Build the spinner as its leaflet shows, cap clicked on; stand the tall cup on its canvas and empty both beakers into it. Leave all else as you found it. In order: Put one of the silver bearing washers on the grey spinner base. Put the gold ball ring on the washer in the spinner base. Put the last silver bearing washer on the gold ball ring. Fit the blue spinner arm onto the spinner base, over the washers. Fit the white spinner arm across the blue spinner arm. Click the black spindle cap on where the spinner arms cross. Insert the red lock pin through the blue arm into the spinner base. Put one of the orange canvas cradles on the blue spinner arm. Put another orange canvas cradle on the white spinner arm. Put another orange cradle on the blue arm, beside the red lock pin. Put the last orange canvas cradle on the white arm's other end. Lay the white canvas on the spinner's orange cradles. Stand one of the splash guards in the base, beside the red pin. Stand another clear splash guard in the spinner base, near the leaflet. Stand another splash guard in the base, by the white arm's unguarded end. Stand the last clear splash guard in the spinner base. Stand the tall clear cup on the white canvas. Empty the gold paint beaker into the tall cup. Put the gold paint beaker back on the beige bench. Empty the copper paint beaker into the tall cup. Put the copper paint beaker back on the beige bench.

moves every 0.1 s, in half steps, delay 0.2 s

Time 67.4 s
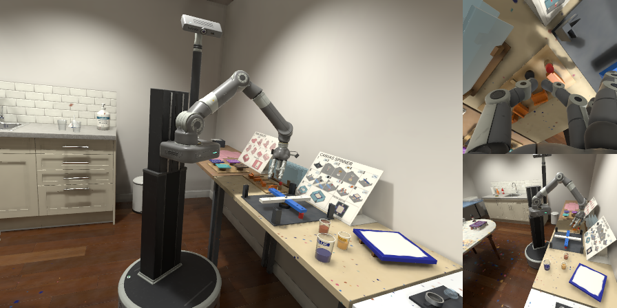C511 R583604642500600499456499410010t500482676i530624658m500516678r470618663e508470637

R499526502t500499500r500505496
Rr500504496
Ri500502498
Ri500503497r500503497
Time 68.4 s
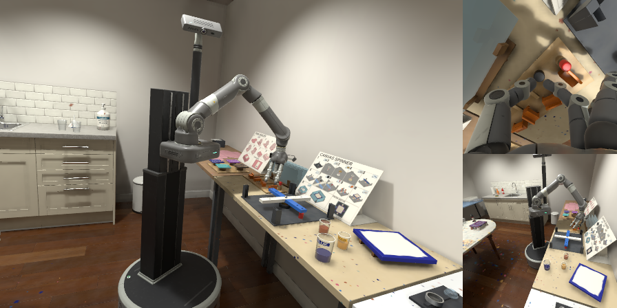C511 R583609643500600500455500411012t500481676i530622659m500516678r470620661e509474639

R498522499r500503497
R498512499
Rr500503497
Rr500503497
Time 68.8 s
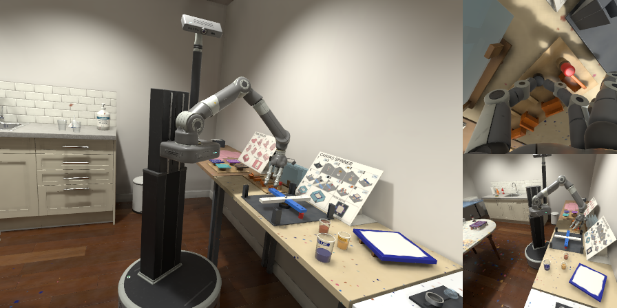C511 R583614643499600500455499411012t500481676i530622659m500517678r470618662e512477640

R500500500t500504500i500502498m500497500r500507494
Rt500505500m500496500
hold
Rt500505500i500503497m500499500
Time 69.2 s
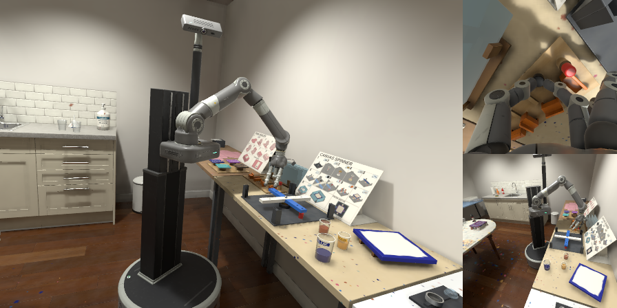C511 R583614643500600500455500411008t500484676i530621660m500515678r470622660e512477640

Rt500505500m500501500
Rt500505500
Rt500501500m500499500
Rt500504498i500502498m500490497r500499500
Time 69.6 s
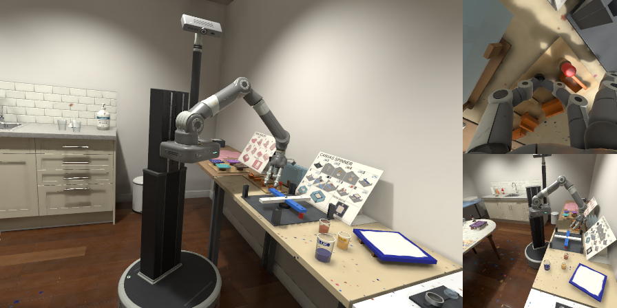C511 R583614643500600500455500411005t500488676i530621660m500516678r470623658e511477640

Rt500509495i500499501m500482492r500496503
Rt500513493i500495504m500476489r500492506
Ri500493506r500493506
Ri500492506r500495504
Ri500493505r500497502
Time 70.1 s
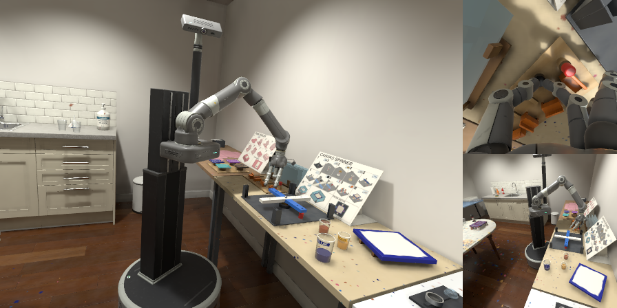C511 R583614643500600500455500411005t500487676i530617663m500515678r470613666e511477640

Ri500495503
hold
R500500500i500501499r500498501
R500486500r500497502
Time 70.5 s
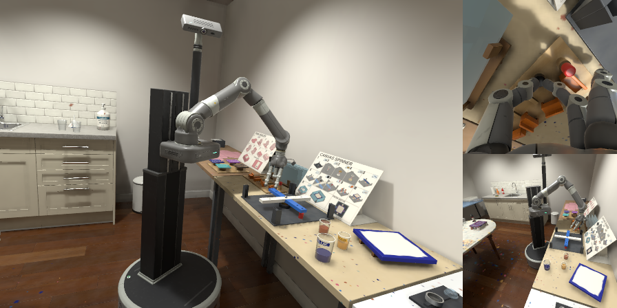C511 R583614643500600500455499411005t500487676i530606672m500515678r470609670e511477640

R500468500
R501444498r500496502
R499426491500498500500r500498501
R498430456500494500500
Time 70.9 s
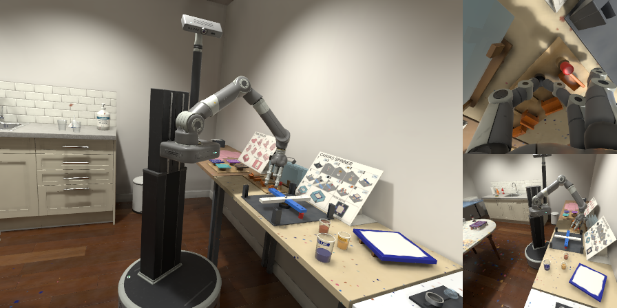C511 R583609642500600500455499411005t500487676i530603673m500515678r470606671e509473639

R498446418500490500500r500497501
R500470392501486503500
R499488383501484503500
R498498381500484500500r500495502
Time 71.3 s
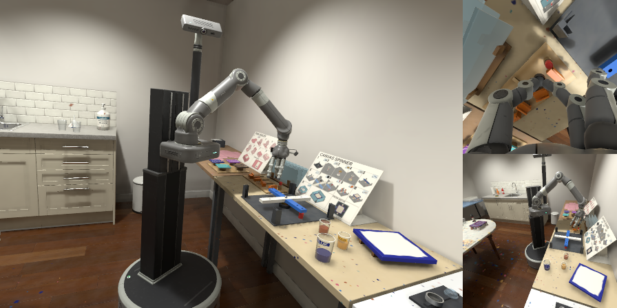C511 R583595627500600500461500408005t500487676i530603673m500515678r470601673e507463629

R498500381500486500500
R498500381499486502500r500495502
R498500381497486501500
R498500381498486499500
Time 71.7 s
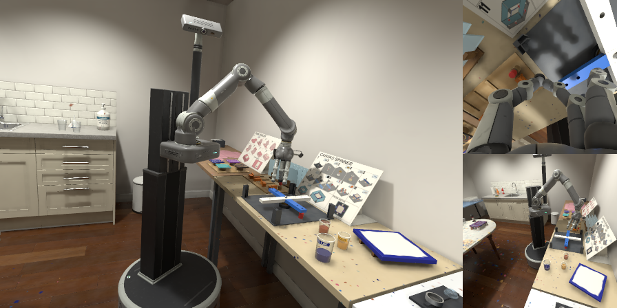C511 R583595601500600500472500404005t500487676i530603673m500515678r470597675e511460616

R497498383500484500500
R498498387500486500500
R500500399500488500500
R500510431498492499500
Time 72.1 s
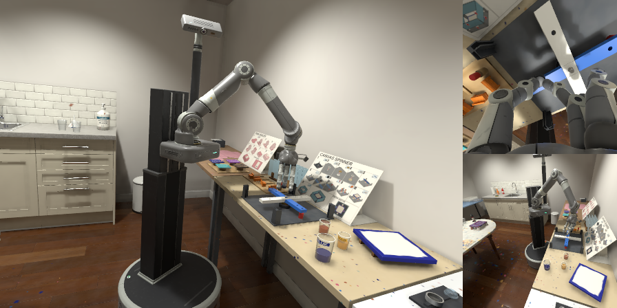C511 R583595575500600500484500401005t500487676i530603673m500515678r470595676e515459602

R499518461498496499500
R500514485
hold
R500500500
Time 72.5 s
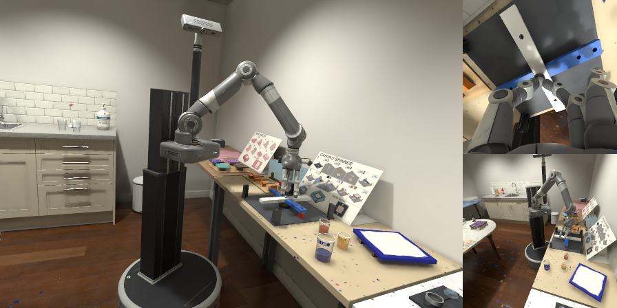C511 R582598565500600500488500401005t500487676i530603673m500515678r470595676e518461596

R498500499500500500500
hold
R500500500
hold
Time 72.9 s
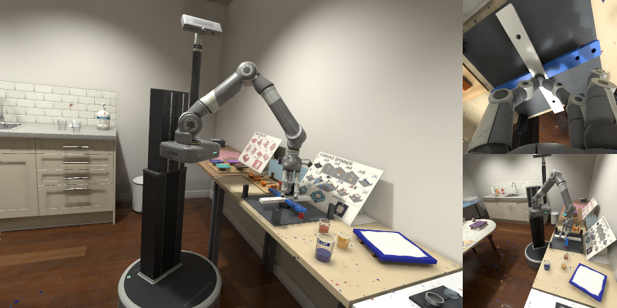C511 R583598564500600500488500401005t500487676i530603673m500515678r470595676e518461596

hold
R500508500
R500518500
R500520500
R500518500
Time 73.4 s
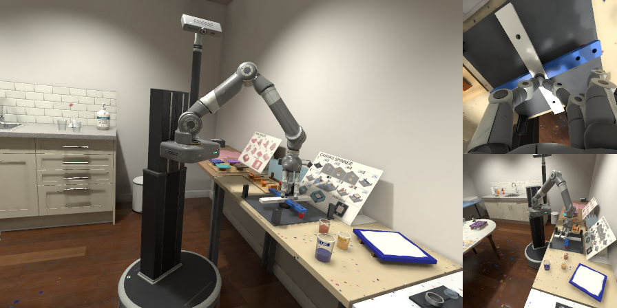C511 R583600564500600500488500401005t500487676i530603673m500515678r470595676e519462596

R500516500
R500514500
hold
hold
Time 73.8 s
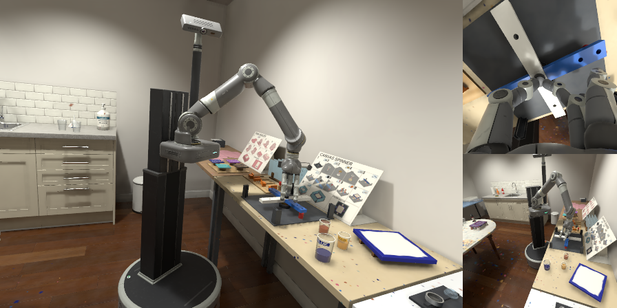C511 R583602564500600500488500401005t500487675i530603673m500515678r470595676e520463596

hold
R499504502
R499496502
hold
hold
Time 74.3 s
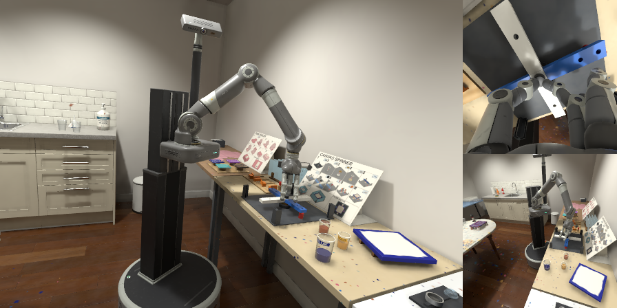C511 R583602564500600500488500401005t500487675i530603673m500515678r470595676e520463596

R500496500
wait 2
Rt500512495i500503498m500479491r500502499
Rt500505498i500513491m500488495r500513493
Rt500497500i500520485m500498499r500525485
Rt500494500i500518487m500502499r500521487
Rt500493500r500515489
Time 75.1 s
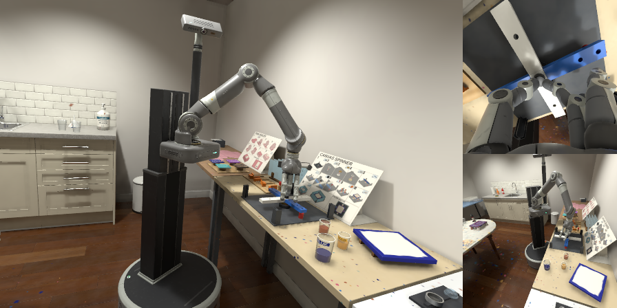C511 R583602564500600500488500401005t500487676i530607671m500515678r470602672e520463596

Rm500503500r500509493
Rt500498501i500505495
R500500500
hold
